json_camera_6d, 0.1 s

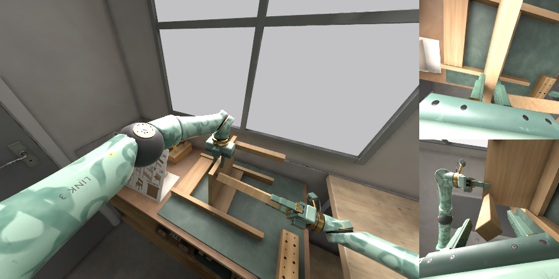R 228 226 515, -89 -32 33, 12 54 83, 78. L 43 109 625, -1 81 59, 89 28 -37, 20. Base. Head 3 36. Camera 733, 0 -80 -59
{"right": {"position": [0.228, 0.226, 0.515], "rotation": [0.448, -0.776, 0.444, 0.117, 0.543, 0.831], "gripper": 0.078}, "left": {"position": [0.043, 0.109, 0.625], "rotation": [0.462, -0.521, 0.718, 0.887, 0.276, -0.370], "gripper": 0.020}, "base": [0.000, 0.000, 0.000], "head": [0.059, 0.635]}

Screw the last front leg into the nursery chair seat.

{"right": {"position": [0.228, 0.225, 0.516], "rotation": [0.444, -0.410, 0.797, -0.120, 0.854, 0.506], "gripper": 0.078}, "left": {"position": [0.043, 0.109, 0.625], "rotation": [0.465, -0.521, 0.716, 0.885, 0.276, -0.374], "gripper": 0.000}, "base": [0.000, 0.000, 0.000], "head": [0.059, 0.635]}
